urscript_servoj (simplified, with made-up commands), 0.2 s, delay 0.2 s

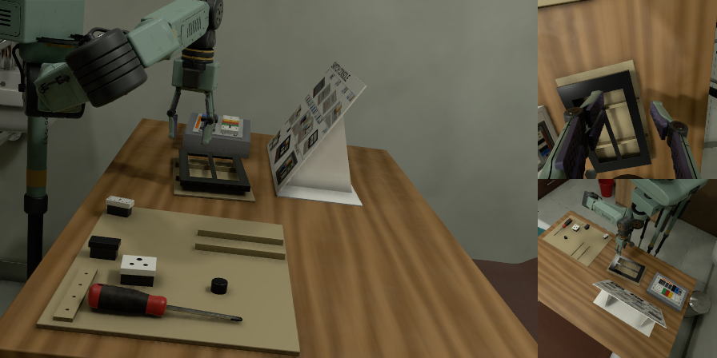R joints 51 104 -58 137 -57 99 -6, 476 106 125, 1 1 -100, -99 -16 -1, 58. Torso joints 583. Base. Camera 939 -1144 454, -21 93 -29, 95 26 14
servoj([0.8868, 1.8223, -1.0051, 2.3922, -0.9874, 1.7358, -0.1047])
rq_move(132)
set_torso([0.583])
set_base([0.000, 0.000, 0.0000])

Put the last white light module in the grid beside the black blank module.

servoj([1.3630, 1.8057, -0.9607, 2.4453, -0.9458, 1.7524, -0.4861])
set_torso([0.584])
set_base([0.000, 0.000, 0.0001])
